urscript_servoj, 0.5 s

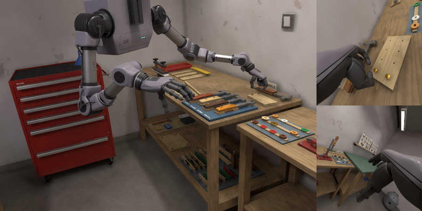R joints -5 12 136 18 -59 3, 494 -250 276, 53 18 -83, 82 13 56, 96, tips 15 -12 123, 26 105 124, 5 106 125, -16 106 122, -40 102 103. L joints 11 44 65 45 -46 -2, 488 645 48, 0 0 -100, -96 -27 0, 10, tips 15 -29 108, 22 -64 110, 5 -44 74, -11 -40 66, -27 -38 60. Torso joints 600. Base. Camera 987 -949 606, -60 71 -36, 78 61 -8
servoj([-0.0867, 0.2070, 2.3745, 0.3169, -1.0281, 0.0441]) # right
rq_move(0) # right
set_thumb([0.015, -0.012, 0.123]) # right
set_index([0.026, 0.105, 0.124]) # right
set_middle([0.005, 0.106, 0.125]) # right
set_ring([-0.016, 0.106, 0.122]) # right
set_little([-0.040, 0.102, 0.103]) # right
servoj([0.1956, 0.7663, 1.1324, 0.7801, -0.8010, -0.0363]) # left
rq_move(228) # left
set_thumb([0.015, -0.029, 0.108]) # left
set_index([0.022, -0.064, 0.110]) # left
set_middle([0.005, -0.044, 0.074]) # left
set_ring([-0.011, -0.040, 0.066]) # left
set_little([-0.027, -0.038, 0.060]) # left
set_torso([0.600])
set_base([0.000, 0.000, 0.0000])

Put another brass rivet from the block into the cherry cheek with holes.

servoj([-0.0869, 0.2078, 2.3746, 0.3172, -1.0279, 0.0450]) # right
servoj([0.2454, 0.7144, 1.0354, 0.7649, -0.7619, -0.1015]) # left
rq_move(227) # left
set_thumb([0.015, -0.028, 0.108]) # left
set_middle([0.005, -0.044, 0.073]) # left
set_ring([-0.012, -0.041, 0.066]) # left
set_little([-0.027, -0.038, 0.059]) # left
